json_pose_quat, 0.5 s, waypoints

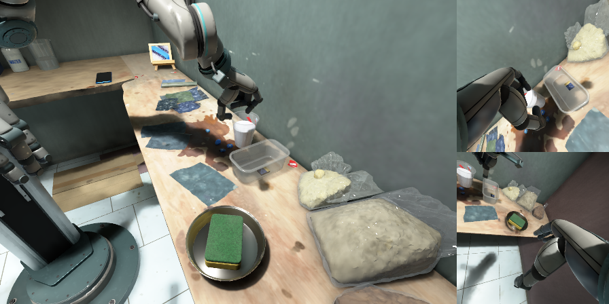R 492 22 260, 0 0 -100, 91 42 0, 93, tips 15 -10 122, 21 103 119, 4 105 123, -13 105 119, -28 101 98. L 592 413 160, -12 6 -99, -44 -90 0, 20, tips 17 -21 105, 17 -75 105, 6 -37 87, -9 -32 78, -19 -32 71. Camera 823 6 422, -42 66 -62, 84 54 2
{"right": {"position": [0.492, 0.022, 0.260], "rotation": [0.000, -0.539, -0.842, 0.000], "gripper": 0.093, "thumb": [0.015, -0.010, 0.122], "index": [0.021, 0.103, 0.119], "middle": [0.004, 0.105, 0.123], "ring": [-0.013, 0.105, 0.119], "little": [-0.028, 0.101, 0.098]}, "left": {"position": [0.592, 0.413, 0.160], "rotation": [0.014, -0.971, 0.228, 0.065], "gripper": 0.020, "thumb": [0.017, -0.021, 0.105], "index": [0.017, -0.075, 0.105], "middle": [0.006, -0.037, 0.087], "ring": [-0.009, -0.032, 0.078], "little": [-0.019, -0.032, 0.071]}}

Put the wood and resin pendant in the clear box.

{"done": true}
